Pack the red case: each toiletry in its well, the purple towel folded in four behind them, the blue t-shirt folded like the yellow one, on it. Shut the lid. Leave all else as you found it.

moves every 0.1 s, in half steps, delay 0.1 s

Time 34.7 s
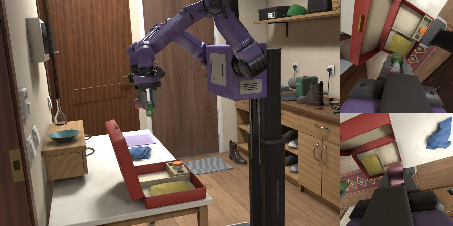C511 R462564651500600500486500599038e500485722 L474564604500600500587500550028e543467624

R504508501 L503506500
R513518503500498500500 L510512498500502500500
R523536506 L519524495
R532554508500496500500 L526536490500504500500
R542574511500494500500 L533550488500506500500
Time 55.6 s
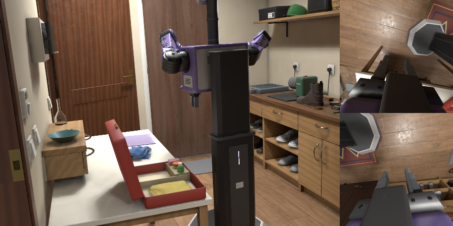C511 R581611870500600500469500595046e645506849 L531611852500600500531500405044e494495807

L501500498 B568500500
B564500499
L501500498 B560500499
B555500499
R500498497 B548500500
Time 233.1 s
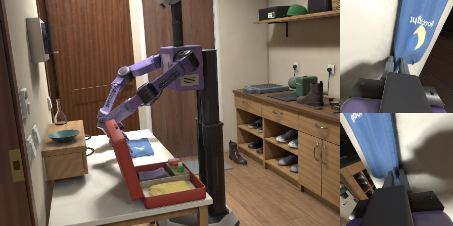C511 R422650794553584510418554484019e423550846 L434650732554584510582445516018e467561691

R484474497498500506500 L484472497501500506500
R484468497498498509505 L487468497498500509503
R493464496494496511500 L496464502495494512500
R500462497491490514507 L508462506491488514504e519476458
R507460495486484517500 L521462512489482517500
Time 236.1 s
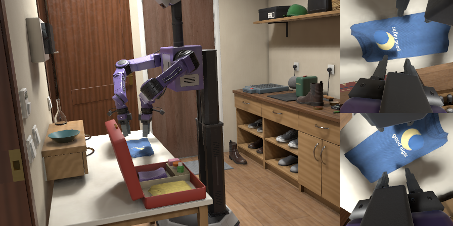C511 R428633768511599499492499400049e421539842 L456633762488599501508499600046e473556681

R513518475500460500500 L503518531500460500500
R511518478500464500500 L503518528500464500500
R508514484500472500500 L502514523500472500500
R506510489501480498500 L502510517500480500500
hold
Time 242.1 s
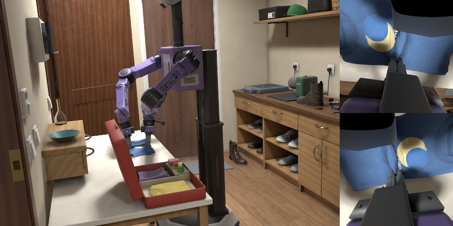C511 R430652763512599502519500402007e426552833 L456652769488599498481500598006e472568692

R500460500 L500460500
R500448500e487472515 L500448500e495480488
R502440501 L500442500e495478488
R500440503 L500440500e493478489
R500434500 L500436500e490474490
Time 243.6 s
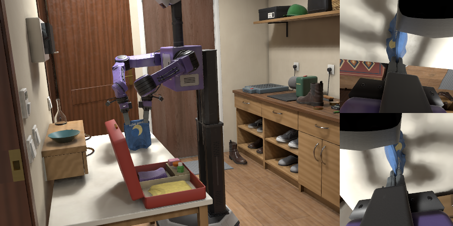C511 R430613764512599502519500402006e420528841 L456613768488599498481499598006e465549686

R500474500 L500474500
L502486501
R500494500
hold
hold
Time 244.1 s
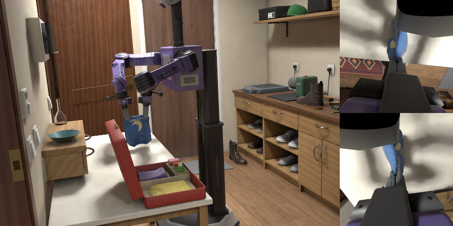C511 R430608764512599502519500402006e420526841 L456608769488599498481500598006e464546686

hold
hold
hold
hold
hold
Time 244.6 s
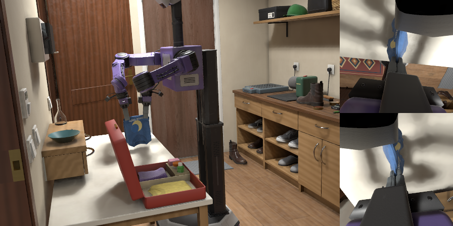C511 R430608763512599502519500402006e420526841 L456608769488599498481500598006e464546686

hold
hold
hold
hold
hold
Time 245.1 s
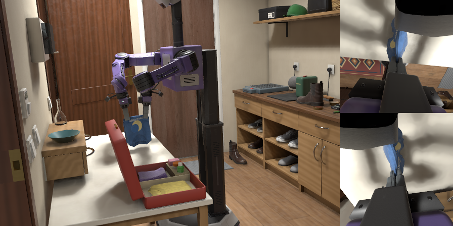C511 R430608763512599502519500402006e420526841 L456608769488599498481500598006e464546686

R500496500500504500500 L500496497500504500500
R500492503500510500500 L499492494500508500500
R499484507500516500500 L499484492500516500500
R498478512500524500500 L500476490500522500500
R497470513500530500500 L500470487500530500500e514490480
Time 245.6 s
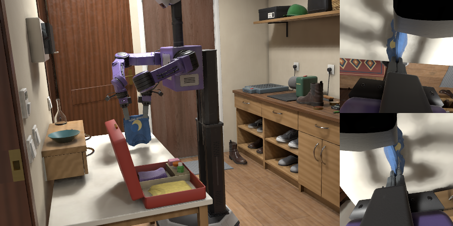C511 R430607764512599502513500401006e420524843 L456607768488599499487500599006e465545684

R497466516500534500500 L500468484500534500500e517490476
R497466516500538500500 L497468482500538500500e520490472
R499466517500540500500 L498468480500540500500e521488471
R500470516500540500500 L495470481500538500500e520488475
R500474516500538500500 L494474482500538500500e521492478
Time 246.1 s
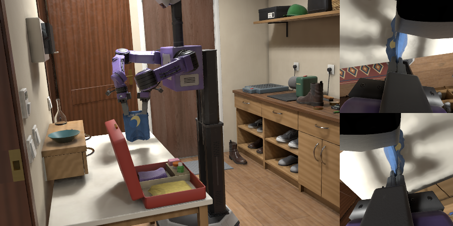C511 R430600767512599498487500401006e421517848 L456600764488599502514499599006e469542679

R501480514500536500500 L494480485500536500500e519496480
R501484514501534498500 L493484484500534500500e520498482
R504488514501534498500 L493486484500534500500e520500482
R504488514500536500500 L491488482500536500500e520500485
R504488514500538500500 L490488484499536502500e518502484
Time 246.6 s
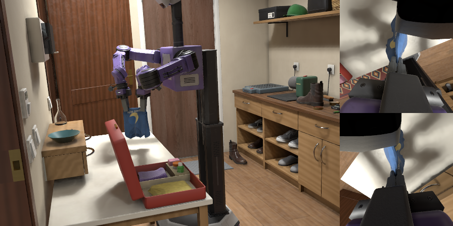C511 R430596770511599495461500408006e422513853 L454596760489599506539499592006e474542674

R506488515500538500500 L490490484499538502500
R507488514500538500500 L490490484500540500500
R507490514500540500500e506484518 L488490483500540500500
R508490512500540500500 L486490483500540500500
R511490512500542500500 L484490485500540500500
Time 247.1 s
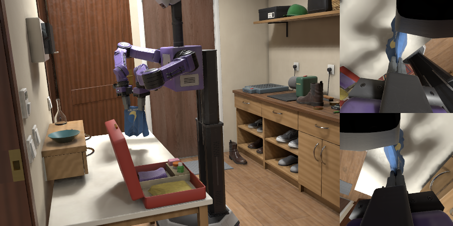C511 R431593773509599492436500423006e423509857 L452593757491599508564500577006e478542671

R511490512500542500500 L483490486500542500500e512506495
R511490512501542498500 L483490486500542500500e512508495
R511490509501540498500 L483490486500542500500e511504493
R512492507500540500500 L482492488500540500500e507506498
R513492506500538500500 L483492489500538500500
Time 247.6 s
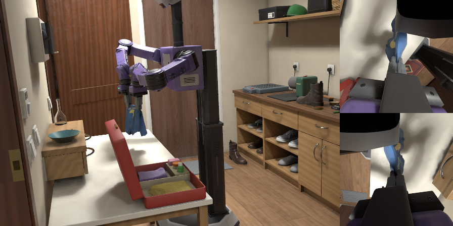C511 R434591776507599490416500446006e425503858 L448591754494599511584499554006e480543669

R513492506500538500500 L482492490499538502500
R513492506500536500500 L484492492499536502500
R513494506500536500500e509482502 L482494493500536500500
R513494503500534500500 L484494494500534500500
R512494502500532500500 L484494494500532500500
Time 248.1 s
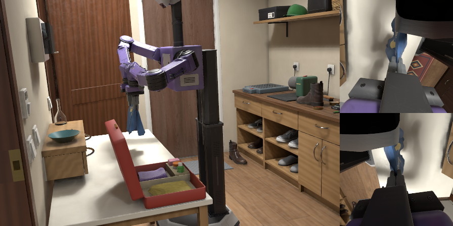C511 R437590777503599488404500471006e427499858 L444590752497599512596500529006e480543669

R510494500500528500500 L485494496500528500500
R510496500500526500500 L487494497500526500500
R509496502500524500500 L488496498500524500500
R509496502500522500500 L488496498500522500500e496508505
R507496501500518500500 L491496498500518500500
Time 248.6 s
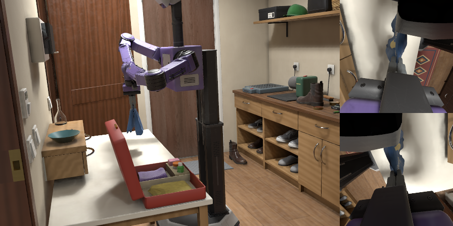C511 R439589777501599488400500491006e429494857 L441589751499599512600499509006e479543670

R506498499500514500500 L493498499500514500500
R503498500500510500500 L496498499500510500500
R503498500500508500500 L496498499500508500500
hold
hold
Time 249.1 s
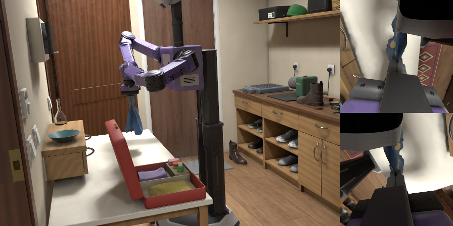C511 R440588777500599488400500500006e430493856 L440588751501599512600499500006e479544671

R500500500
Re496508505
hold
hold
hold
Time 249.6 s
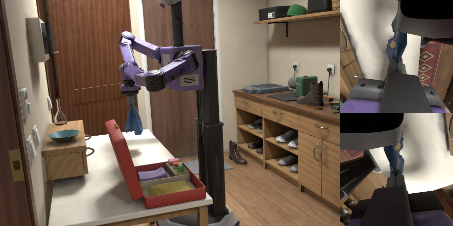C511 R440588777500599488400500500006e429494857 L440588751501599512600499500006e479544671

hold
hold
hold
hold
hold
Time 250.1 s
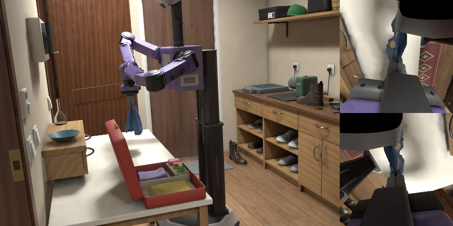C511 R440588777500599488400500500006e429494857 L440588751501599512600499500006e479544671

B500500502
B500500507
B500500513
B500500520
B500500526
R501500498 L501500498 B500500532
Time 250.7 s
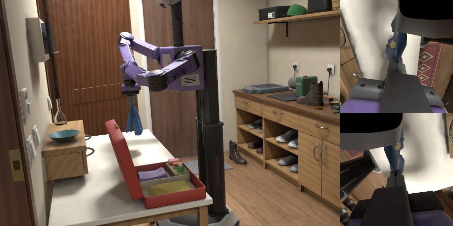C511 R440588773500599488400500496006e426494851 L441588747500599512600499504006e485544668

B500500537
B500500542
B500500548
B500500553
L501500498 B500500558
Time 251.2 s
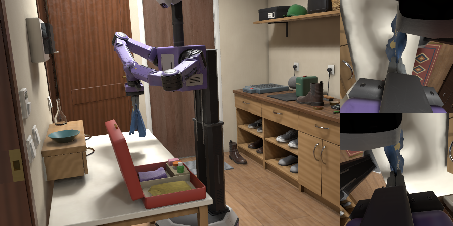C511 R444588761502599488402500480006e417494834 L449588735498599512598499520006e506544663

R501498498 B500500562
B500500567
R501500498500498500500 L502500501500498500500 B500500570
B500500574
B500500577
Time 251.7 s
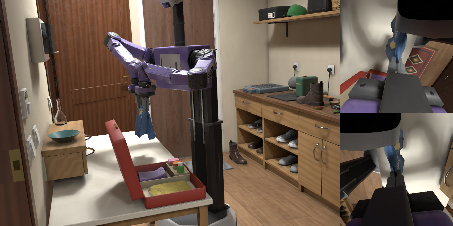C511 R454588742505599489410500457006e410494806 L465588718495599511590499543006e539544663

L501498498 B500500580
B500500582
B500500584
L502500501 B500500585
B500500586
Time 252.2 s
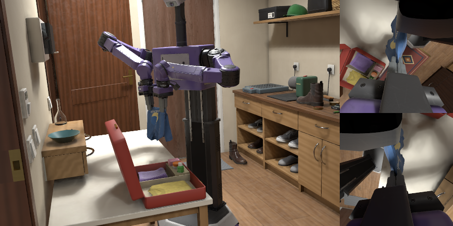C511 R472588723508599491427500432006e411494770 L490588704492599509573499568006e577544673

B500500587
B500500587
B500500586
B500500585
B500500584
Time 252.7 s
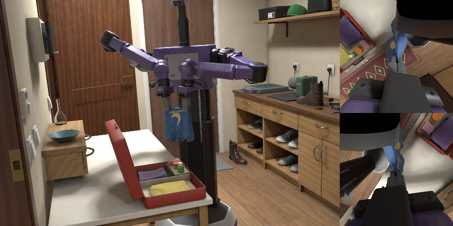C511 R496588710510599494453500412006e423494736 L520588698489599506547499588005e612544696

B500500583
B500500581
B500500578
B500500575
B500500571
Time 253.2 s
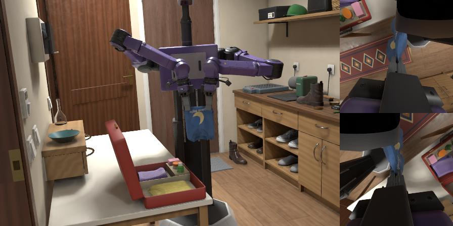C511 R522588705512599498481500402006e444494708 L548588701488599503519499598005e636544726

B500500567
B500500563
B500500559
L498500499 B500500554
B500500549
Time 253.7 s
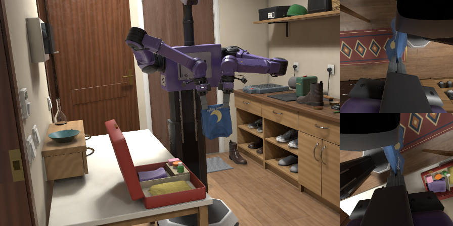C511 R542588707512599500505500400006e465494692 L568588709488599500495499600005e648544754

B500500544
B500500538
B500500532
R498498499 B500500526
B500500521
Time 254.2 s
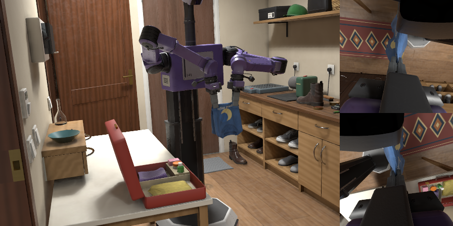C511 R554588711512599502519500402006e479494685 L580588716488599498481499598005e651544771

B500500515
R497500500 L498500499 B500500508
B501500503
B505500500
B512500499
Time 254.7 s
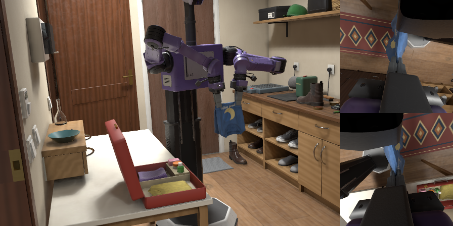C511 R557588712512599502523500403006e482494683 L583588718488599498477499597005e652544774

L500500497500500500500 B520500499
B527500500
B534500500
B540500500
B546500500
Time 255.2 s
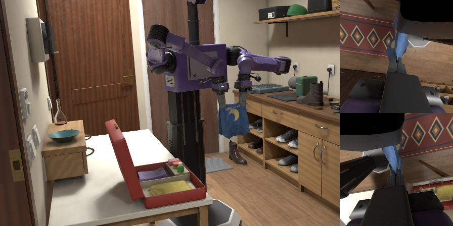C511 R563588700512599502523500403006e489494669 L589588706488599497477500597005e659544760

B552500500
B557500500
B561500500
B565500500
B568500500
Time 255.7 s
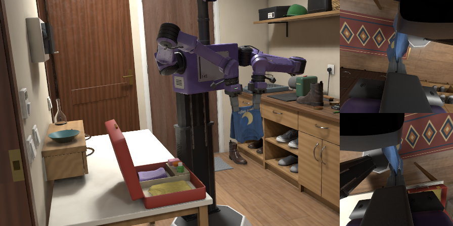C511 R577588673512599503523500403006e503494642 L602588679488599498477500597005e673544732

B571500500
B572500500
B573500500
B573500500
B573500500
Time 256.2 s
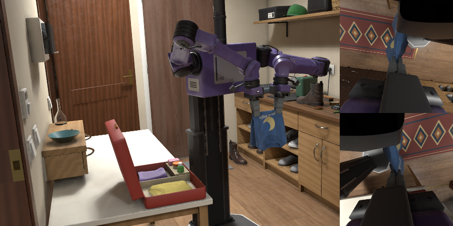C511 R594588639512599503523500403006e520494607 L619588645488599498477500597005e690544697

B572500500
B570500500
B566500500
B563500500
B559500500
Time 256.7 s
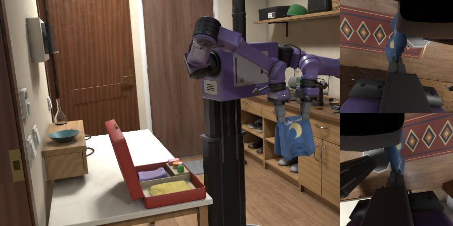C511 R611588605512599503523500403006e537494574 L636589611488599498477499597005e707544664

B554500500
B549500500
B544500500
B537500501
B530500501
